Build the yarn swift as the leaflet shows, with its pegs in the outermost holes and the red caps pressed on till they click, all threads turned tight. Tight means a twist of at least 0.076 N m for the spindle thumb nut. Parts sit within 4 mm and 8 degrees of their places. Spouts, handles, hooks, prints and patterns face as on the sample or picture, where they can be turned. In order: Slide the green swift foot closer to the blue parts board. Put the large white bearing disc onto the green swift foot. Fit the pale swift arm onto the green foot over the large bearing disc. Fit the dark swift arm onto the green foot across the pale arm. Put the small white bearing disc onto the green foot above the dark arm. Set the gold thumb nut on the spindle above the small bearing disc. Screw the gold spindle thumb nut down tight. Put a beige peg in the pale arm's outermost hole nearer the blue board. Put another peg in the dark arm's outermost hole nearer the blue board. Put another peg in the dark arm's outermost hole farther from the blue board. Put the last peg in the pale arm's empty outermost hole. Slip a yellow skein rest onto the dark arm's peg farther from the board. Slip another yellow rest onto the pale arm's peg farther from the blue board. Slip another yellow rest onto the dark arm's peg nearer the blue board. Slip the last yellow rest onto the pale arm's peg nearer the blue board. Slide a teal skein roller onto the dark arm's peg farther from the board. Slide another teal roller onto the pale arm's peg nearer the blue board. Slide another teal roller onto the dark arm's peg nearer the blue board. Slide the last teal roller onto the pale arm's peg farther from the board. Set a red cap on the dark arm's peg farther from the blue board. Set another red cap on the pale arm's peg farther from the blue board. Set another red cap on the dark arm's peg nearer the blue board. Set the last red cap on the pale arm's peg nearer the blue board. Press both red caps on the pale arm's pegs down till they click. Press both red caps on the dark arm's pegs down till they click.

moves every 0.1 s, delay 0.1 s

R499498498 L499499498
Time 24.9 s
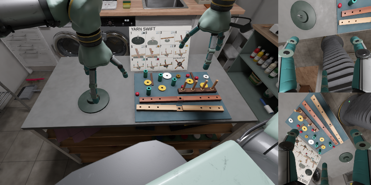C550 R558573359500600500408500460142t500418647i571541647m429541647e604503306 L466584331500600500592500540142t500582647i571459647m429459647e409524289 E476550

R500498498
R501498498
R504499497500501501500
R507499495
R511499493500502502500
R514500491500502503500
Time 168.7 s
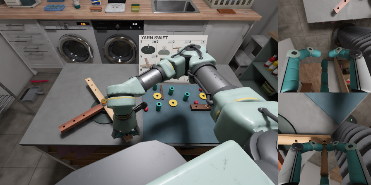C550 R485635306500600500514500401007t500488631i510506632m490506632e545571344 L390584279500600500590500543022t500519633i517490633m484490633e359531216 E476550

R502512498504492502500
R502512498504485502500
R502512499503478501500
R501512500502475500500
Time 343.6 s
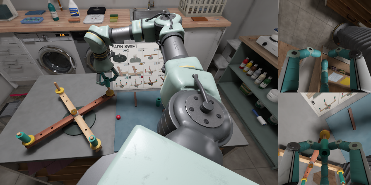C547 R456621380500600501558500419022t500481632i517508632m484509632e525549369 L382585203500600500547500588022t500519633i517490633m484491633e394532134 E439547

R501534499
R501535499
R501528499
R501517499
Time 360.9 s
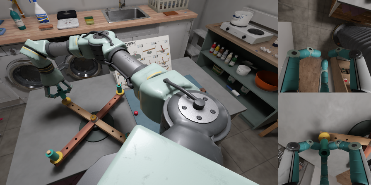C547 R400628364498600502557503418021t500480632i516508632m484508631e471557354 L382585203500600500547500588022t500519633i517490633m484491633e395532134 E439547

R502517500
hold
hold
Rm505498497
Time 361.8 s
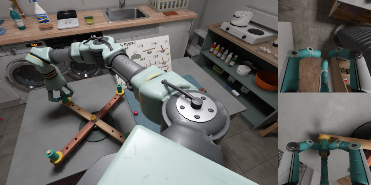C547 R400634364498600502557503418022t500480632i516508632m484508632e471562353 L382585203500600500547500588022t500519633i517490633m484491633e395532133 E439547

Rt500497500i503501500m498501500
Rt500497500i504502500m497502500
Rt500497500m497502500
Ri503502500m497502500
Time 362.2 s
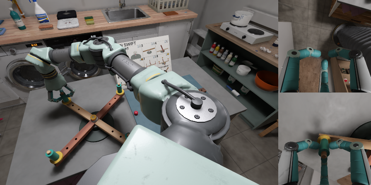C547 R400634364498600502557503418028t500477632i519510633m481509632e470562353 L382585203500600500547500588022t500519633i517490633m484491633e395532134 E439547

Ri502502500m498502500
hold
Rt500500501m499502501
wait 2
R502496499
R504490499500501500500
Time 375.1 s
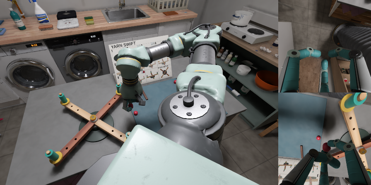C547 R488623341500600500400500497028t500529602i517508644m483508644e554556363 L381585203500600500547500588022t500519633i517490633m484491633e394532134 E439547

R433487454500472500500e396509514
R433488454499472500500
R434488454499472500500
R434488454499473501500
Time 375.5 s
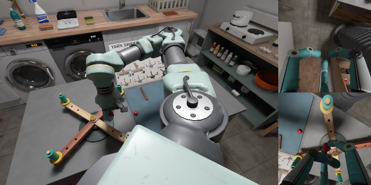C547 R468619327500600500405501469028t500529602i517508644m483508644e524560369 L381585203500600500547500588022t500519633i517490633m484491633e394532134 E439547

R434487454500473501500
R434487454500473501500
R434487454500472501500
R434488455500472501500
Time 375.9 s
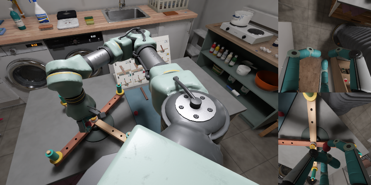C547 R447616314500600500418500443028t500529602i517508644m483508644e495560365 L382585203500600500547500588022t500519633i517490633m484491633e394532134 E439547

R436489456500473501500
R441492459500475500500
R449495465500478500500
R463501474500484501500
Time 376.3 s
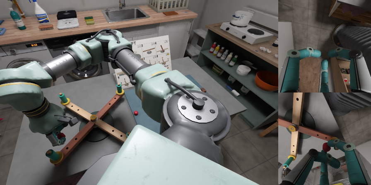C547 R428613300500600500437500422028t500528602i517508644m483508644e472556355 L382585203500600500547500588022t500519633i517490633m484491633e395532134 E439547

R477505484500490501500
R489506492
hold
R500501499
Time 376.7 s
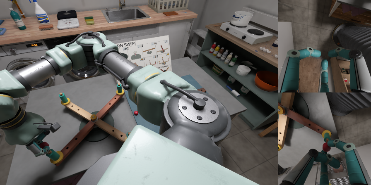C547 R418614294500600500449500414028t500529602i517508644m483508644e463556348 L382586203500600500547500588022t500519633i517490633m484491633e395532134 E439547

hold
hold
hold
hold
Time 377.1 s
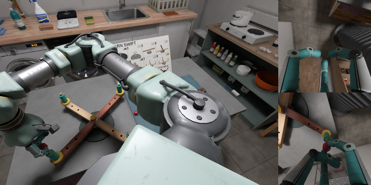C547 R417614293500600500449500414028t500528602i517508644m483508644e462556347 L382585203500600500547500588022t500519633i517490633m484491633e395532134 E439547

R503499501
R503499502
hold
hold
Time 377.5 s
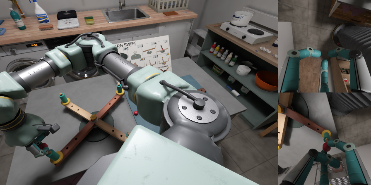C547 R418614294500600500449500414028t500529602i517508644m483508644e463556348 L382585203500600500547500588022t500519633i517490633m484491633e395532134 E439547

R502499501500499500500
hold
hold
hold
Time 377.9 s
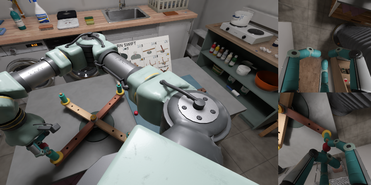C547 R418614294500600500450500414028t500529602i517508644m483508644e463556348 L382585203500600500547500588022t500519633i517490633m484491633e395532134 E439547

R502503500
R501509499
R501515497
R500519497
R500519497
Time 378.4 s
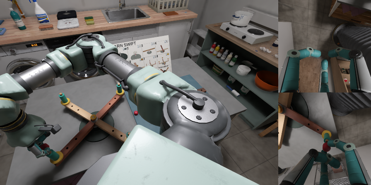C547 R418616294500600500450500414028t500528602i517508644m483508644e463558348 L382585203500600500547500588022t500519633i517490633m484491633e395532134 E439547

R501516499
R501513500
R502510500
R502507500
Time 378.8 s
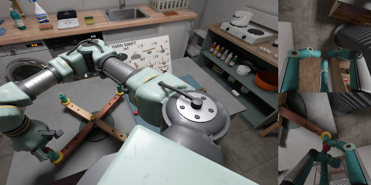C547 R417622293500600500450500414028t500529602i517508644m483508644e462561347 L382585203500600500547500588022t500519633i517490633m484491633e395532134 E439547

hold
hold
hold
hold
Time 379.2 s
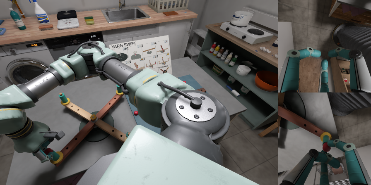C547 R417624293500600500450500414028t500529602i517508644m483508644e462563347 L382585203500600500547500588022t500519633i517490633m484491633e395532134 E439547

Ri503502499m497502499
hold
Ri503502499m497502499
Ri503502499m497502499
Ri505504501m495504501
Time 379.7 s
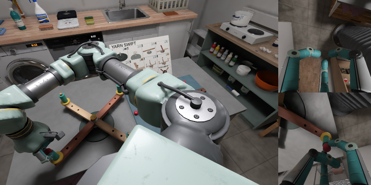C547 R417624293500600500450500414033t500528602i520510643m480510643e462563347 L382585203500600500547500588022t500519633i517490633m484491633e395532134 E439547

Ri503503502m497503502
Ri500501502m500501502
Ri499500501
Ri500501501m501500501
Ri500501501m500501501
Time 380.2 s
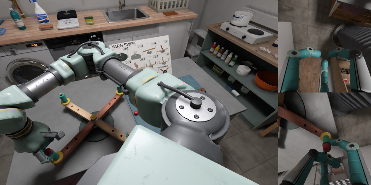C547 R417624293500600500450500414037t500529602i523512645m477512645e462563347 L382585203500600500547500588022t500519633i517490633m484491633e395532134 E439547

Rm500501501
Ri500500501
Rm500500501
hold
R501498501
R501495501
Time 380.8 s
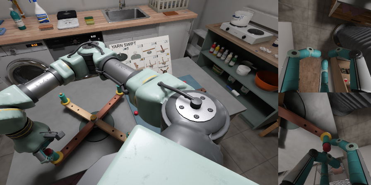C547 R417624293500600500450500414039t500529602i523513647m477513647e462563347 L382585203500600500547500588022t500519633i517490633m484491633e395532134 E439547

R501490501
R502483500
R502478500
R502478500
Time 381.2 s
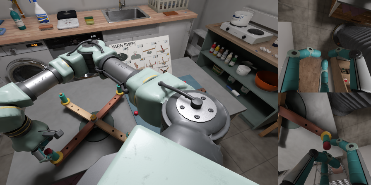C547 R417620293500600500450500414038t500528602i523513647m477513647e462560347 L382585203500600500547500588022t500519633i517490633m484491633e395532134 E439547

R502482500
R501488500
hold
hold
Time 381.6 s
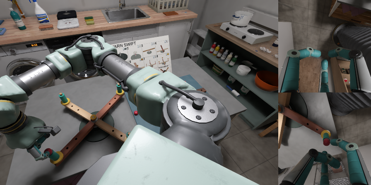C547 R417616293500600500450500414038t500529602i523513647m477513647e462558347 L382585203500600500547500588022t500519633i517490633m484491633e395532134 E439547

hold
hold
Rt500497506i502501501m498501501
Rt500481529i514508504m486508504
Rt500445546i531518504m469518504
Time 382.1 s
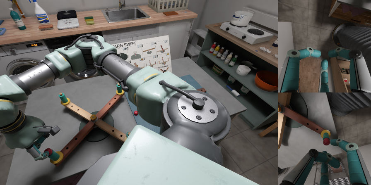C547 R417616293500600500450500414038t500528604i523513647m477513647e462557347 L382585203500600500547500588022t500519633i517490633m484491633e395532134 E439547

Rt500405537i541523500m459523500
Rt500418516i534520496m466520496
Rt500446497
Rt500477494
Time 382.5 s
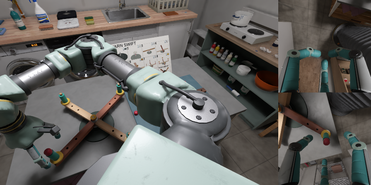C547 R417616293500600500450500414120t500441653i563536650m437536650e462557347 L382585203500600500547500588022t500519633i517490633m484491633e395532134 E439547

hold
hold
R503493502t500511499i493496499m507496499
R507489505t500513499i490494499m510494499
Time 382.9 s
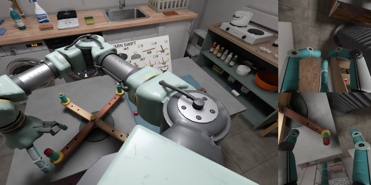C547 R417616293500600500450500414142t500418647i570541647m430541647e462557347 L382585203500600500547500588022t500519633i517490633m484491633e395532134 E439547

R518487515500499500500t500511499i491495499
R531490526500498500500t500507500i491495500m509495500e531490525
R544497537500497500500t500506500i490494500m510494500
R553503544499497500500t500505500i490494500m510494500
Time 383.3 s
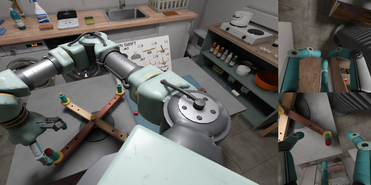C547 R421613296500600500450500413120t500433646i559534647m441534647e466555350 L382585203500600500547500588022t500519633i517490633m484491633e395532134 E439547

R558508548500496500500t500505500i490494500m510494500
R559509549500496500500t500506500i490494500m510494500
R560511550500496500500t500508500i490494500m510494500
R560511549500496500500t500508500i490494500m510494500
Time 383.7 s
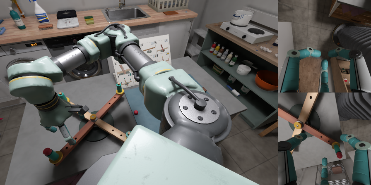C547 R436614309500600500453500411096t500440647i546527647m454527647e484554361 L382584203500600500547500588022t500519633i517490633m484491633e395531134 E439547

R560512549500496500500t500509500i490494500m510494500
R560512549500496499500t500508500i490494500m510494500
R559511549500496499500t500509500i489494500m511494500e584498508
R559511550500496499500t500512500i489494500m511494500e585497502
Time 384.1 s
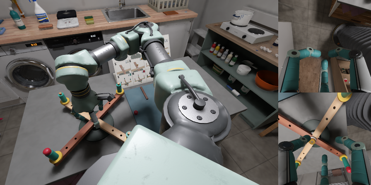C547 R456618326500600500458499409067t500452647i533519647m467519647e516555369 L382584203500600500547500588022t500519633i517490633m484491633e394532134 E439547

R559511549500496500500t500512500i489494500m511494500e585495496
R559511549500496500500t500512500i495497500m505497500
R560512549501496500500t500512500i495497500m505497500
R559511549501496500500t500512500
